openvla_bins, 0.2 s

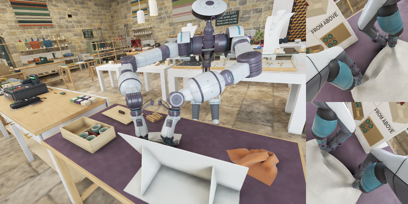R -49 229 907, 8 78 63, 15 61 -78, 0, tips 21 48 154, 32 63 155, 7 61 154. L 100 226 875, 23 77 60, 42 -63 65, 0, tips 21 -52 152, 32 -62 154, 7 -63 155. Base. Camera 1421, -11 -91 -39

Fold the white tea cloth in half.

128 128 128 129 128 130 0 128 128 128 128 128 128 128 128 128 127 128 128 128 128 128 0 128 128 128 128 128 128 128 128 128 128 128 128
